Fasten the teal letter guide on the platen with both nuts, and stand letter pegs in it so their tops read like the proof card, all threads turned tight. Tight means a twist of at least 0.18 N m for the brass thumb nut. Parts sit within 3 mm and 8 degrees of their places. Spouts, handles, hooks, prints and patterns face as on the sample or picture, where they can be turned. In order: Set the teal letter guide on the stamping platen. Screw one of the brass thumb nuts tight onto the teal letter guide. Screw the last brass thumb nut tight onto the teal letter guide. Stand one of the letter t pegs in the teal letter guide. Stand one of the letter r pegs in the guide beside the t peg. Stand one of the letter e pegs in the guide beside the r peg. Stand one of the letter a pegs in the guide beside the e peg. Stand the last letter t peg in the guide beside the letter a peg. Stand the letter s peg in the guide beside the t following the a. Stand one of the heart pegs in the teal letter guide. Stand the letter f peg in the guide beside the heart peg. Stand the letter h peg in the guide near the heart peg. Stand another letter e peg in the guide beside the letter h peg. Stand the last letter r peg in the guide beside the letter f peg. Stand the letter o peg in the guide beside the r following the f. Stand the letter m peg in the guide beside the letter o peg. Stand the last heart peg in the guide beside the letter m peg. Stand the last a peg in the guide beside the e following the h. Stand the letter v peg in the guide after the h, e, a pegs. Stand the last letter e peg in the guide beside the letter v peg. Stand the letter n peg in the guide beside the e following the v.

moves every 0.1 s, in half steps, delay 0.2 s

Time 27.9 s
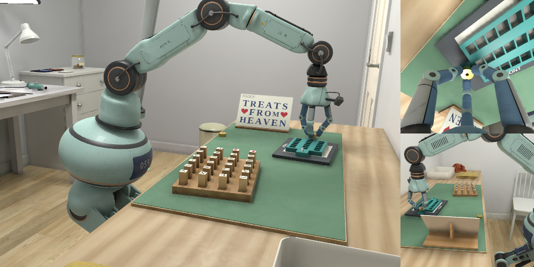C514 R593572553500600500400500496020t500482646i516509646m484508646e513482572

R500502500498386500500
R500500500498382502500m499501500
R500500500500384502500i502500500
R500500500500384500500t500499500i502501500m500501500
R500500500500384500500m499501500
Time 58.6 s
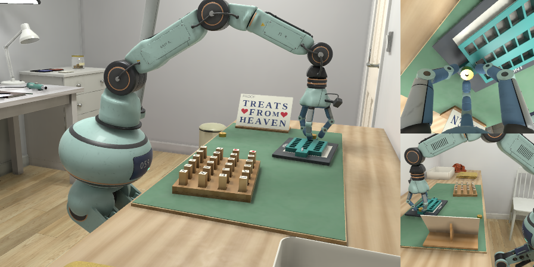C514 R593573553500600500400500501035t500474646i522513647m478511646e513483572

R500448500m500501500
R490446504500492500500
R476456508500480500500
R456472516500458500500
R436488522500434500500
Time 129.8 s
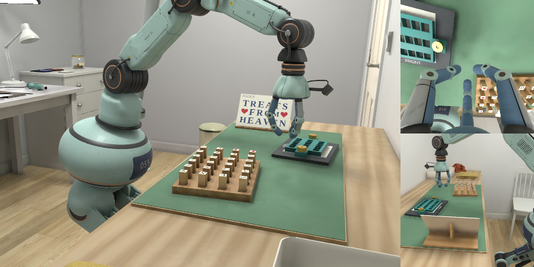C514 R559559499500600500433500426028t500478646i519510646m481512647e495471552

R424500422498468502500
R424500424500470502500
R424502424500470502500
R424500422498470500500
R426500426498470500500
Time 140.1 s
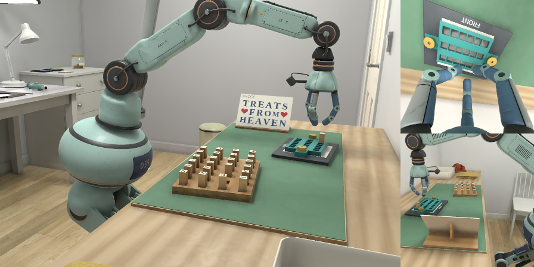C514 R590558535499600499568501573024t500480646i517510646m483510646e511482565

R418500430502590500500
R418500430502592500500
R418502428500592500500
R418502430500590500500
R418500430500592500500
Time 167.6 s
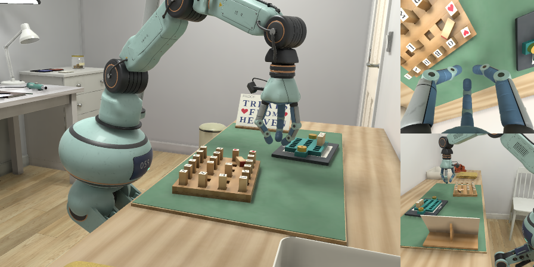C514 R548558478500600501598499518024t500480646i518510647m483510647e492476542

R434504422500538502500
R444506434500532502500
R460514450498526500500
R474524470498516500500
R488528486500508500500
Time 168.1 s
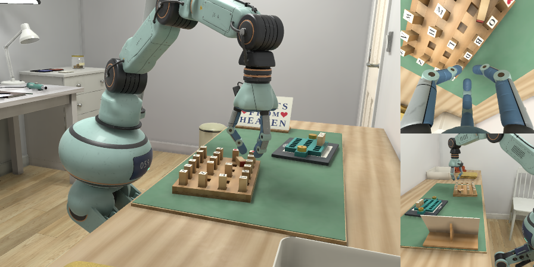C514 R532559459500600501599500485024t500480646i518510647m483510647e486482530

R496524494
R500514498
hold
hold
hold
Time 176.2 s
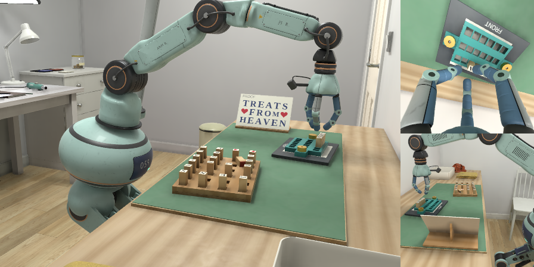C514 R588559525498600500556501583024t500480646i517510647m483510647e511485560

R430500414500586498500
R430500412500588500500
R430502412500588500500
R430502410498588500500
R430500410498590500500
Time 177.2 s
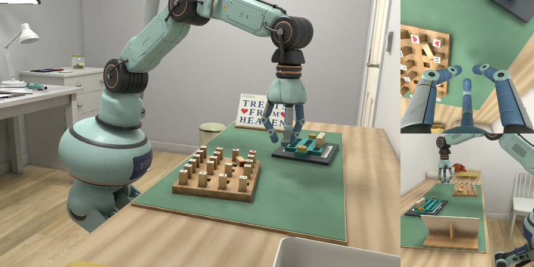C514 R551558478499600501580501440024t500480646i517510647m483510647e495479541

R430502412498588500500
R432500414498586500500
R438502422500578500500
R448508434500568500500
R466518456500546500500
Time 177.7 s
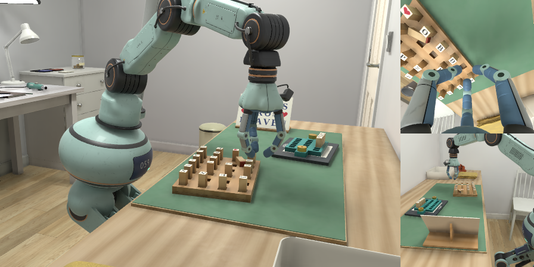C514 R533559454500600501509501400024t500480646i517510647m483510647e488486528

R480528474500526500500
R490526486498512500500
R498518496
R502510502
hold
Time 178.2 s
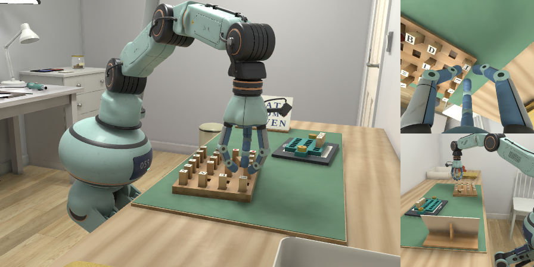C514 R526564445500600501478501402024t500480646i517510647m483510647e484494520

hold
hold
R500504500
R500508500
R500516500502502502500
R500520500
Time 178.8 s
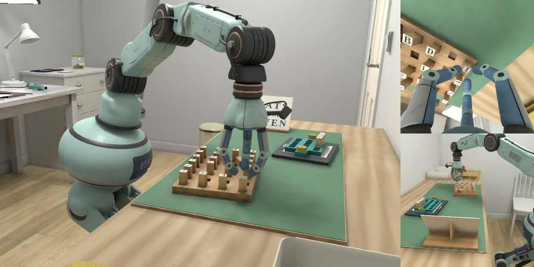C514 R526566445500600501478501402024t500480646i517510647m483510647e484494520

R500518500500500500500
R500512500
R500506500
hold
hold
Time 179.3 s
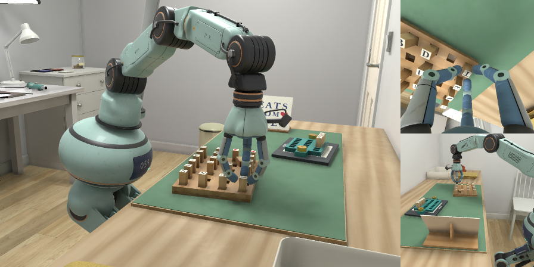C514 R526570445500600501478501403024t500480646i517510647m483510647e485495520

Rt500504500i496498500m504498500
Rt500502499i497498499m503498499
Rt500503500i497498500m503498500
Rt500502500i497498499m503499499
Rt500502500
Rm503499499
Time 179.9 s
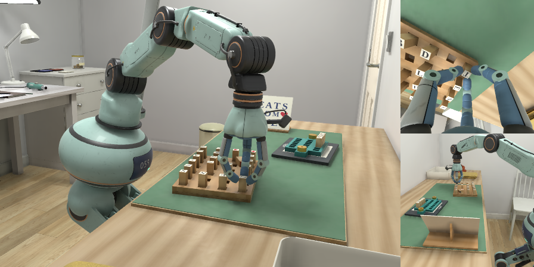C514 R526570445500600501478501403018t500483646i515508647m485508646e485495520

R500498500i497499499
R500492500
R500480500m502499499
R500460500
R500444500
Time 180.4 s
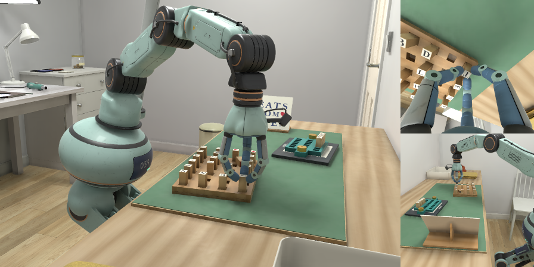C514 R526568445499600501478501403017t500483646i514508647m486508646e485495520

R502438502500496500500
R506440508500492500500
R518454522500478500500
R532474540500458500500
R548488558500438500500
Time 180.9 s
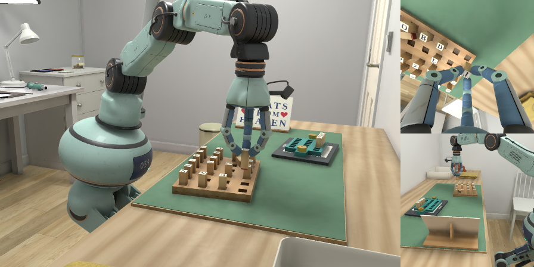C514 R527553446500600501483501402017t500483646i514508647m485508646e484492521

R560496572502424500500
R566500580502416500500
R566500584500412500500
R566498584500412500500
R566498584500412500500
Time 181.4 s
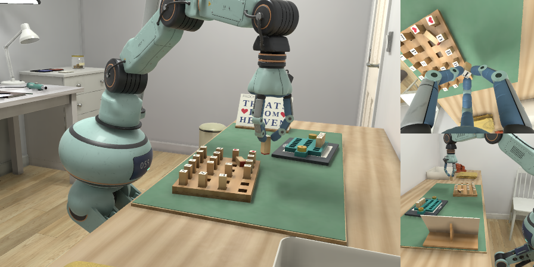C514 R542551464500600501548501412017t500483646i514508647m485508646e489483531

R568500584500412500500
R566500584502412500500
R568500582502412500500
R568500582500412500500
R566500584500412500500
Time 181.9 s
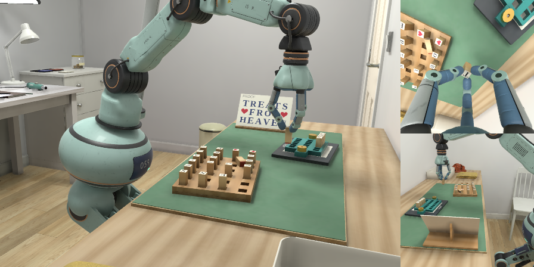C514 R560551488499600501598501478017t500483646i514508647m485508646e496478544

R566500584502412500500
R566500582502412500500
R566500580502414500500
R562502576500420498500
R552506564500432498500
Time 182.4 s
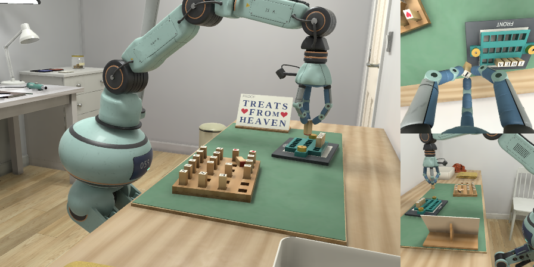C514 R576551509499600500586501551017t500483646i514508647m485508646e504480553

R536514546500450500500t500502499
R520524526502470500500
R510524512502486500500
R502516502i498498499
R500508500500500498500
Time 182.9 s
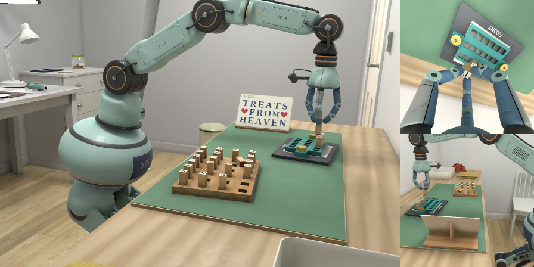C514 R589555524499600501544500590017t500484646i514508647m485508646e510485559

hold
hold
R500506500498500502500
R502512500498498502500
R502520500
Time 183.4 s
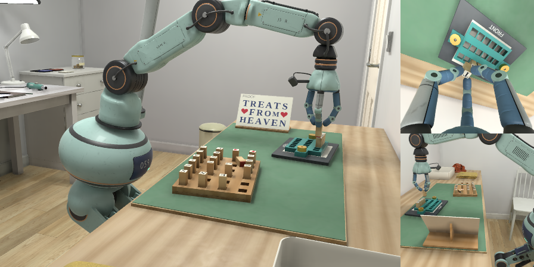C514 R589556524499600501544500590017t500484646i515508647m485508646e511485559

R500526500498498500500
R500528500
R500526502500500500500i497500499
R500524500
R500522500
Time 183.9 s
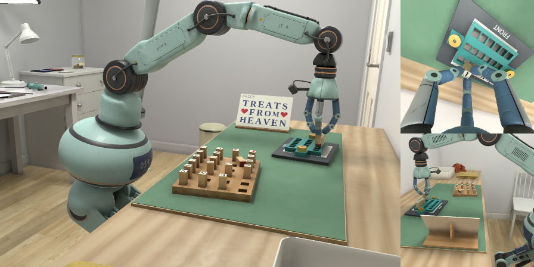C514 R589563524498600499542502591017t500484646i515508647m485508646e512486559

R500518500
R500516500
R500512500
R500506500
hold
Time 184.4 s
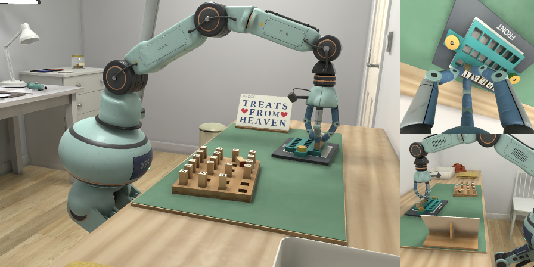C514 R589568524498600499542501591017t500484646i514508647m485508646e512488559

hold
Rt500501500i498499499m501499499
Rt500501500i499500500m501500500
Rt500498500i502501500m498501500
Rt500497500i503502500m498502500
hold
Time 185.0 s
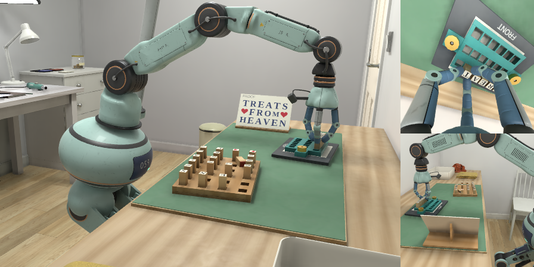C514 R589568524498600499542501591017t500484646i514508647m485508646e512488559

Ri502501500
R500498500t500499500
R500488500t500499500m499500500
R498474500500502500500
R494458498500504500500
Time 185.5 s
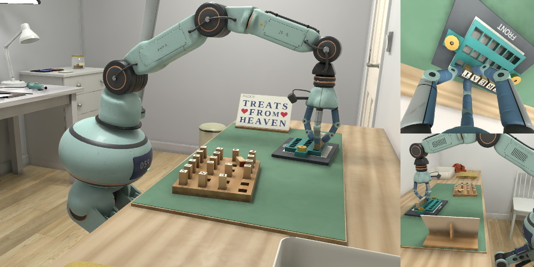C514 R589568524498600499542501591023t500481646i517510647m483510646e512488559

R486454490500510500500t500499500
R468466476500522500500
R448482460500538500500
R430492446500552500500
R416498438500562500500
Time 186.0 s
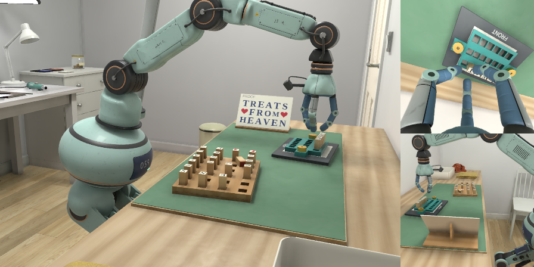C514 R584559520499600499554501584024t500480646i517510647m482510646e509483559

R410500434500566500500
R410500432500566500500
R410500432500566500500
R410500432500566500500
R410500434500566500500
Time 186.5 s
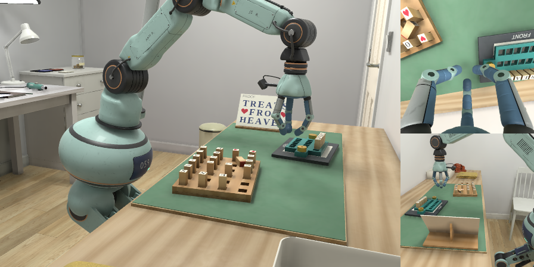C514 R561558503499600500592501539024t500479646i517510647m482510646e496472554

R410500434498566500500
R408500432498566502500
R408500432500566502500
R412500434500564500500
R412500434500564500500
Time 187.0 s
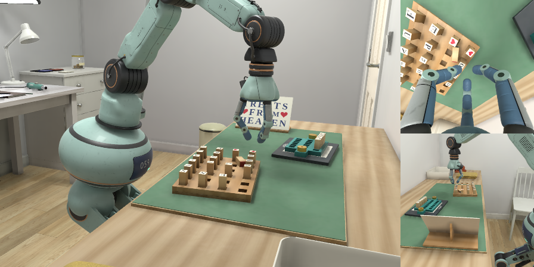C514 R536558484499600500597501476024t500479646i517510647m482510646e486467548

R410500434500566500500
R410502434500566500500
R410502434498564502500
R414502436498562502500
R422502442500558500500
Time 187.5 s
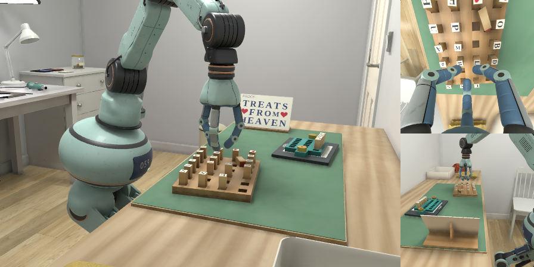C514 R511558466500600501564501423024t500479646i517510647m482510646e477466540

R434508452500548500500
R456520468500532502500
R476526482498518502500
R492524492
R498516498
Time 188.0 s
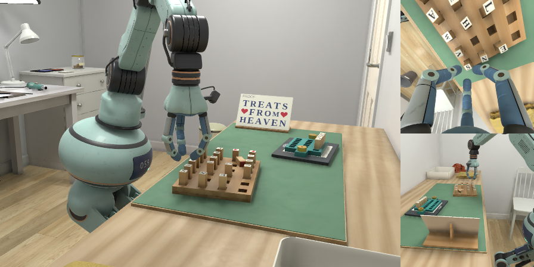C514 R494562453499600501526501403024t500479646i517510647m482510646e471470531

hold
R500502502
hold
hold
R502506500
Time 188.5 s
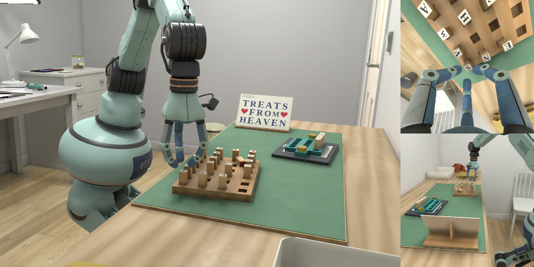C514 R493564453499600500524501403024t500479646i517510647m482510646e471471530

R502510502
R502518502
R502524500
R500520500
R500512500
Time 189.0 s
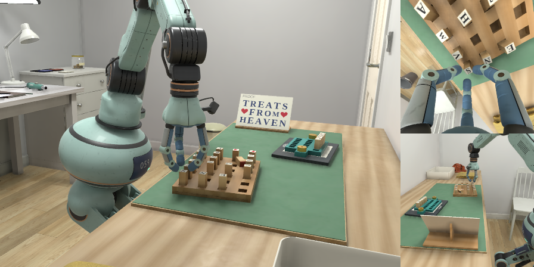C514 R493567453499600500524501403024t500479646i517510647m482510646e471472530

R500506500
hold
hold
Rt500504500i496498500m504498500
hold
Rt500500501i499499500m501500500
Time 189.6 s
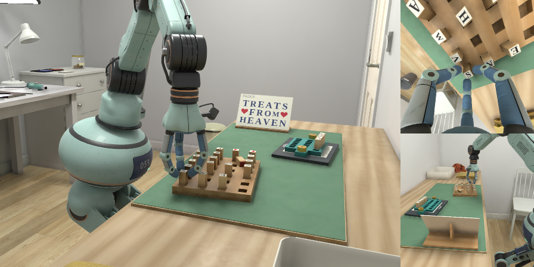C514 R494570453499600500525501403024t500479646i517510647m482510646e471473529

Rt500502500i497498499m503499499
R500498500
R500490500t500503499i497498499m503498499
R500480500
R500460500
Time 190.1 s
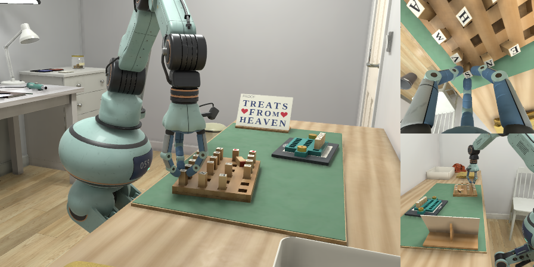C514 R494570453499600501525501403017t500483647i514508646m486509646e471473529

R500444500
R504438502500502500500
R510440506500506500500
R524456516502514500500
R542474528502522500500
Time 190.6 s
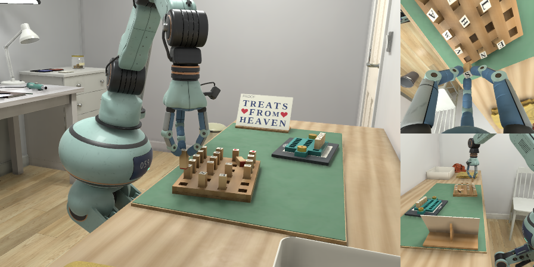C514 R494556453499600500523500403017t500483647i514508646m486508646e470469532

R562488544500532500500
R576496556500540500500
R586498562500546498500
R588500562500548498500
R588500562500548500500
